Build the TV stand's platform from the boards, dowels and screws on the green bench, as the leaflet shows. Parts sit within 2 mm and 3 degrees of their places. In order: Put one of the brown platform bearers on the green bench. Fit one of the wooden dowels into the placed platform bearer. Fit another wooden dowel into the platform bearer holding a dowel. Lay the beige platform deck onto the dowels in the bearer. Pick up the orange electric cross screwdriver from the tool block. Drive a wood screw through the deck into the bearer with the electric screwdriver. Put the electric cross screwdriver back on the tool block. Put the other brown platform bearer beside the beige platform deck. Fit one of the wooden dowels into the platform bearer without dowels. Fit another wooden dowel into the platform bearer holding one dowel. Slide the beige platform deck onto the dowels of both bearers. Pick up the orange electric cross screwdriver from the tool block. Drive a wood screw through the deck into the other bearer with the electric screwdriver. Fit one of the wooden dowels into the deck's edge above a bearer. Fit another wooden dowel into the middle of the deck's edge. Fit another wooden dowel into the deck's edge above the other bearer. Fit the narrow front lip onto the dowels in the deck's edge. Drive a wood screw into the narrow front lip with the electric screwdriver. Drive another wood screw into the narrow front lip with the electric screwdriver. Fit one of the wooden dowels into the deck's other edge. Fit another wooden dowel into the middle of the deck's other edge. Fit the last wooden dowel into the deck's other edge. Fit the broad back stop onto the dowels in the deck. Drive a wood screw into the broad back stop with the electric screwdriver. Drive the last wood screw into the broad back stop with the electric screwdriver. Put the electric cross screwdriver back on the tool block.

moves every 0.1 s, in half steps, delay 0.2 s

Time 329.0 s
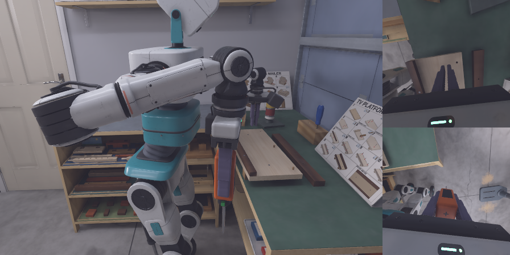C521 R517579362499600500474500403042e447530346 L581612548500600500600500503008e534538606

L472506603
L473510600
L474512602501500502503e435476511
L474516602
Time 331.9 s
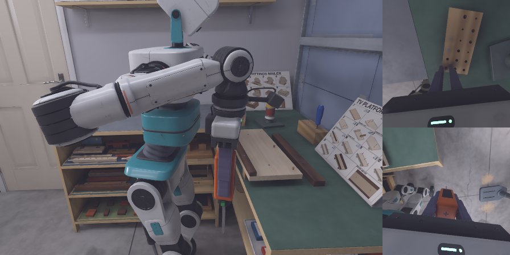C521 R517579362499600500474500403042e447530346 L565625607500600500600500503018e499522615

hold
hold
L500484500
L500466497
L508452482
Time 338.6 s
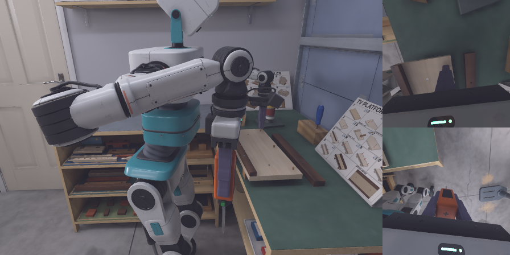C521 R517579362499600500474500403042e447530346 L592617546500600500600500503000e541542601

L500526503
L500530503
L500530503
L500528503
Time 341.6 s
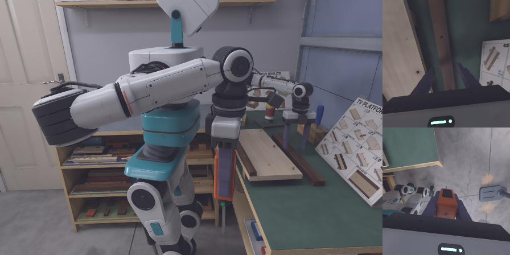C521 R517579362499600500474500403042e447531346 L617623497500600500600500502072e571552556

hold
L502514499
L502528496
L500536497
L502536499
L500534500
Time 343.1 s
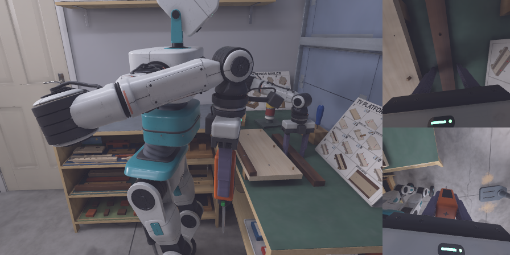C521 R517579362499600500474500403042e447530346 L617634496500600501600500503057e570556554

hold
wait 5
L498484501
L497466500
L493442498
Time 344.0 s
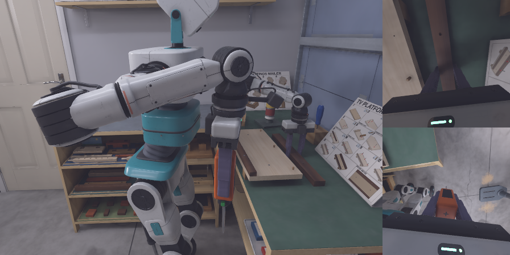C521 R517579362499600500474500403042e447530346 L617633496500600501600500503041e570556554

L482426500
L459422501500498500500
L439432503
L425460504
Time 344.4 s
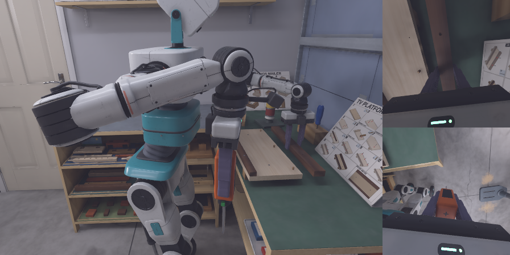C521 R518579362499600500474500403042e447530346 L614621496501600501600499503041e570551557

L419488504500498503500
L432504503e490502525
L456506501
L479504500
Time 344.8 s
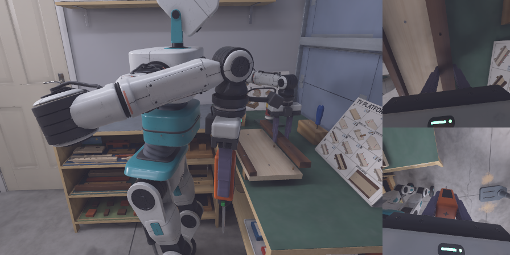C521 R517579362499600500474500403042e447530346 L598614497501600501600499505041e568550565

L493502501
hold
hold
hold
hold
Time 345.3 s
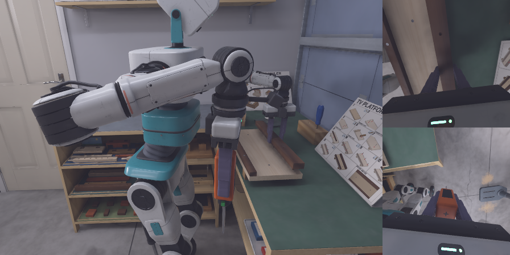C521 R517579362499600500474500403042e447530346 L594615497500600501600500505041e567550567

hold
L499506498
L499512498502500499500
L498514501
L498510501
L500508500
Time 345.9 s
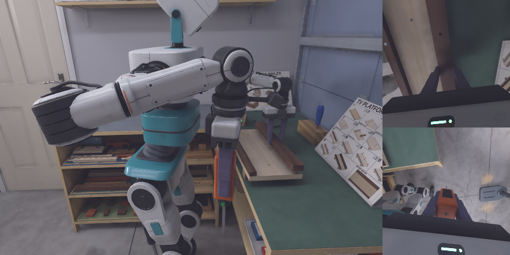C521 R518579362499600500474500403042e447530346 L594617497500600501600500505041e567550567

L500506500
L500506500
L500508500
L500510500
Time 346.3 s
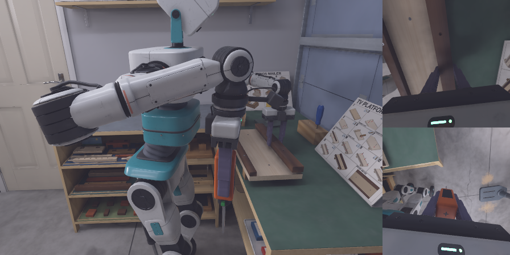C521 R517579362499600500474500403042e447530346 L594618497500600501600500505041e567551567

L500512500
L500514500
hold
L500512500
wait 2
L500506500
L500502500500500500512
L500500500
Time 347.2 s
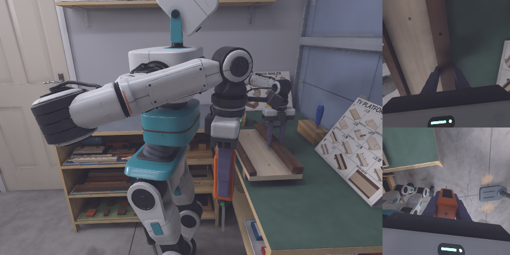C521 R517579362499600500474500403042e447530346 L594619497500600501600500505041e567552567

hold
hold
L500498500
L500484500
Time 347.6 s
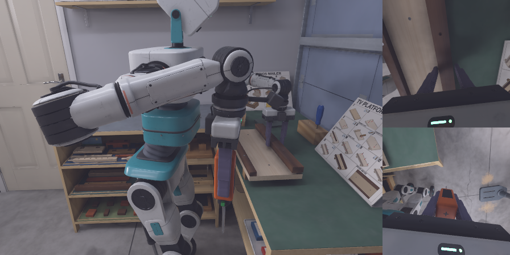C521 R517579362499600500474500403042e447530346 L594619497500600501600500505053e567552567

L500466497
L500454482
L500452460498500501495
L504468431
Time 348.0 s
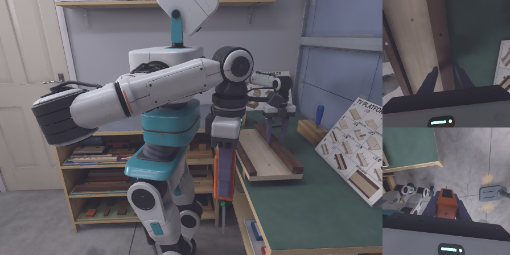C521 R517579362499600500474500403042e447530346 L594614497500600501600500505053e567550567

L504488407500500500466
L503500400e521496405
L503502402500500500460e515490408
L503502418499500498476e507496423
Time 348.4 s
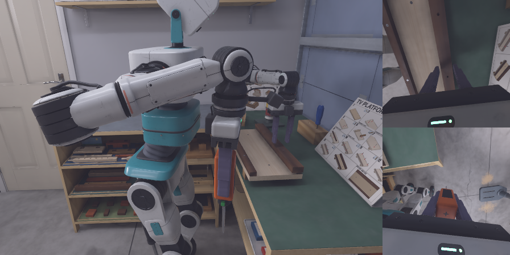C521 R517579362499600500474500403042e447530346 L594608480500600501600500505034e572548554

L503504436
L503512461
L501518480
L500522494
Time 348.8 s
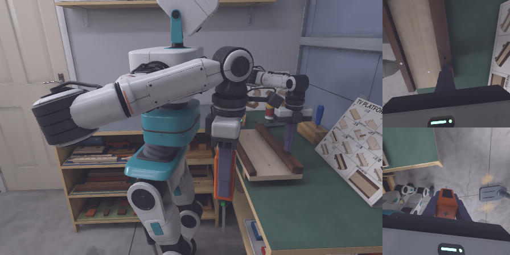C521 R517579362499600500474500403042e447530346 L595609464500600501600500505000e574547536

L500522500
L500520500
L500516500
L500520500
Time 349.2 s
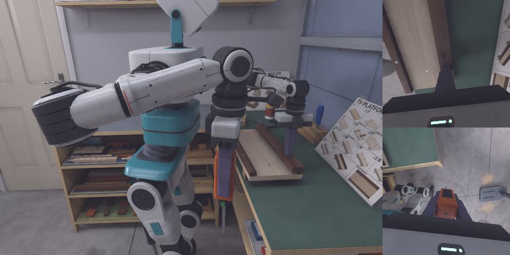C521 R517579362499600500474500403042e447530346 L595614462500600500600500505000e573549534

L500526500
L500530500
L500534500
L500540500
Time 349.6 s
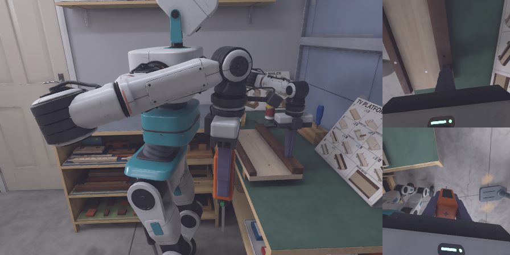C521 R517579362499600500474500403042e447530346 L595614462501600500600499505000e573550534

L500544500
hold
hold
L500524500
L501506504
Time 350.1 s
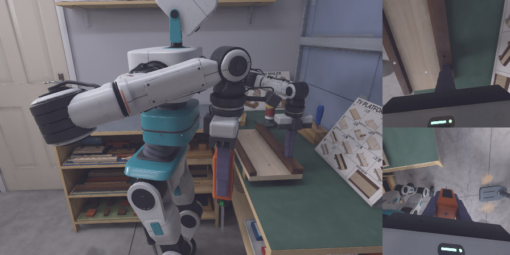C521 R517579362499600500474500403042e447530346 L595615462501600501600499505000e573550533

L500482521
L498462544
L496464572
L494486595e495490592
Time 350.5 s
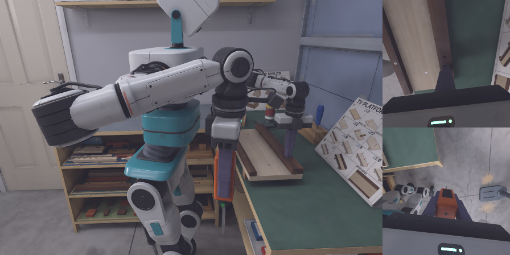C521 R518580362499600501474500403042e447531346 L595614464500600501600500505000e573550535

L495498605
L496498606
L495498605
L495500605
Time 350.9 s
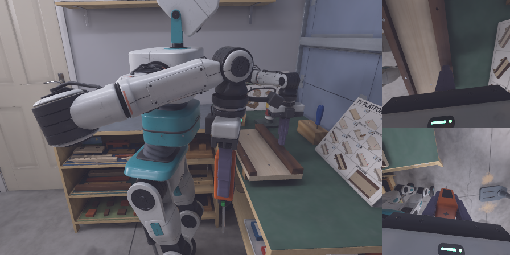C521 R517579362499600501474500403042e447531346 L595609483501600500600499505000e572548554

L495500605
L495500605
L494498603
L495498599
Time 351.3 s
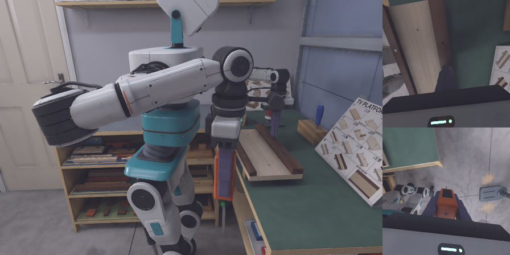C521 R517579362499600501474500403042e447531346 L593609505501600500600499505000e564547575

L496500585e455480558
L498504565
L498512541
L499520520
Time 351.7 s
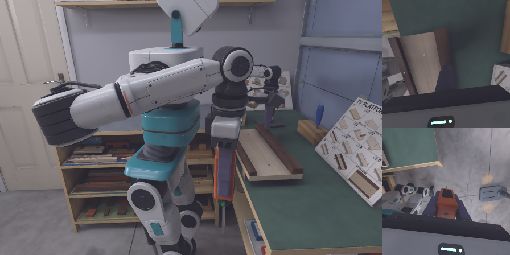C521 R517579362499600500474500403042e447531346 L592608526501600500600499505000e553544591

L499524508
L500522503
L500518500
L500516500
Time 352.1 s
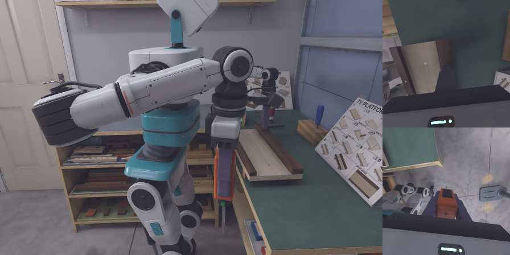C521 R517579362499600500474500403042e447531346 L592612532500600500600500505000e549544594

L500516500
L500524500
L500528500
L500532500
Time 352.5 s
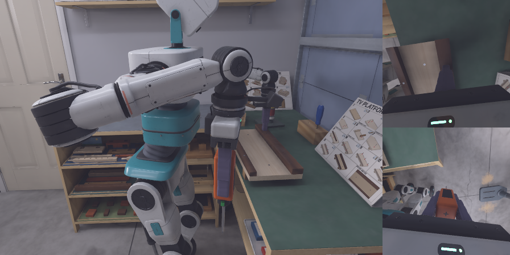C521 R517579362499600500474500403042e447530346 L592614532501600500600499505000e549544594

L500536500
L500540500
L500540500
hold
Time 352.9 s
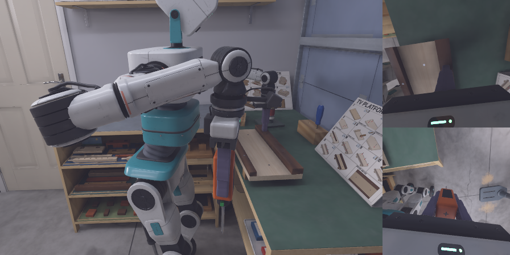C521 R517579362499600500474500403042e447530346 L592615532501600500600499505000e549545594

hold
L500542500
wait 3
R507486502 L500526500
R506476500 L498510501501500502510
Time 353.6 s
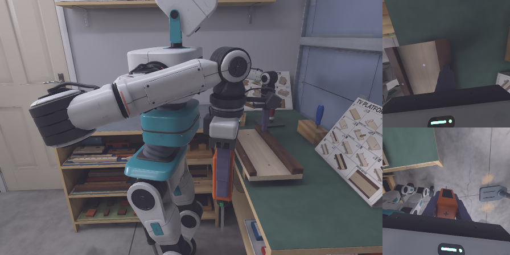C521 R517579362499600500474500403042e447530346 L592615532501600500600499505000e549545594

R504474502 L487488516501500502509
R501478502 L473468536500500500525
R498484501 L459464559
L446480575500500500533
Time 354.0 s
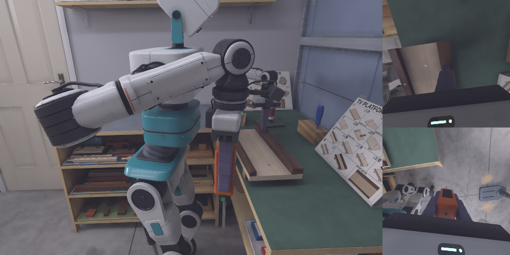C521 R518575362499600500474500403042e448531346 L590614535499600500600501505006e548545595

L441494582
R500500500 L443500581500500500540
L445506577500500500521
L449510570501500502508
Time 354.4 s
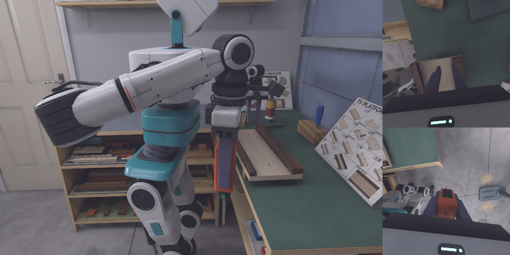C521 R517574362499600500474500403042e449530345 L579609551500600500600500505044e533537607

L463512553
L476510534
L487504516
hold
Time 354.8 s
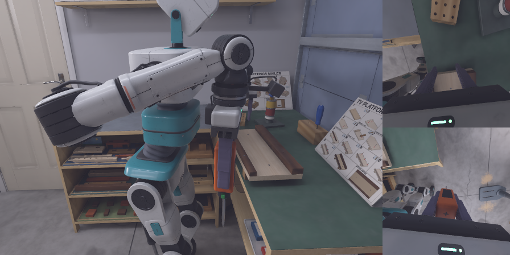C521 R517574362499600500474500403042e449530345 L569611564500600501600500505060e515530613

hold
hold
B496500500
B484500500
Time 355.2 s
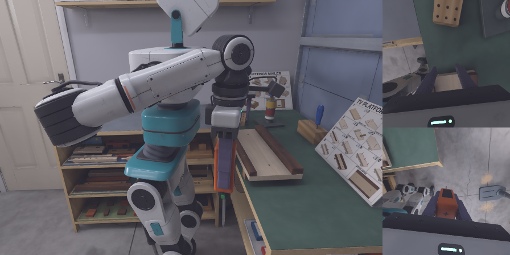C521 R517574362499600500474500403042e449530345 L568612565500600501600500505060e513528614

L498500501 B468500500
L494498502499500498500 B454500499
B448500499
B449500499
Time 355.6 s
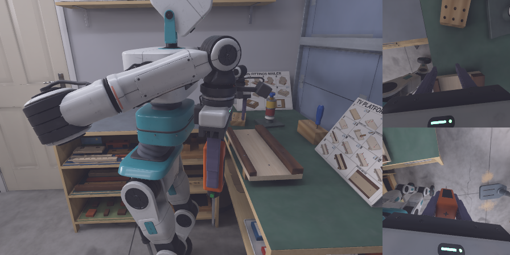C521 R509574364498600501474500403042e443530347 L560612567500600501600500505060e507528615

B457500500
B471500500
B487500500
B499500503
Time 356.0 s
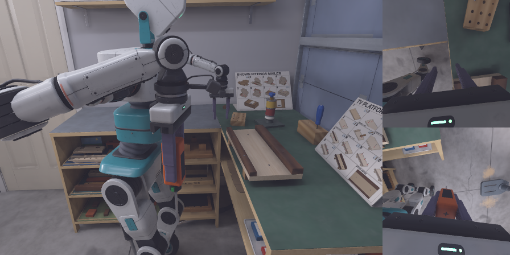C521 R488574369499600500474500403042e421530352 L539611573500600500600500505060e486528620

B502500510
B501500518
L498500501 B500500526
L498500501 B500500533
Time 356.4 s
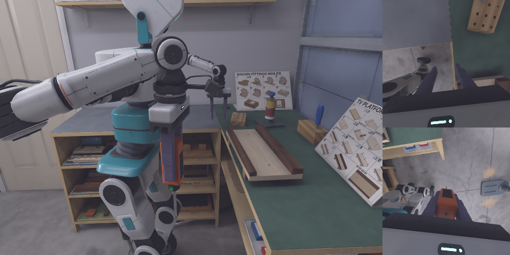C521 R489574370499600500476500403042e420530353 L537612575500600500600500507060e481528622

R503498500 B500500541
B499500547
R501498502 L498500501 B499500554
B500500559
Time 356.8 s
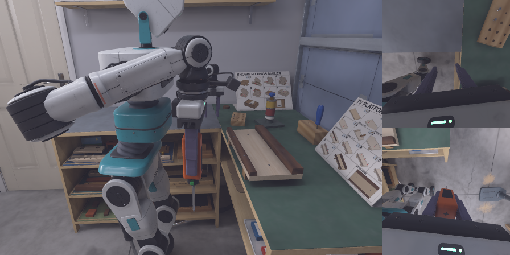C521 R502574376499600500486500401042e433530351 L527612585500600500598500518060e468528625

L498502501 B500500565
R501498502 B500500569
L498500501 B500500573
B500500577
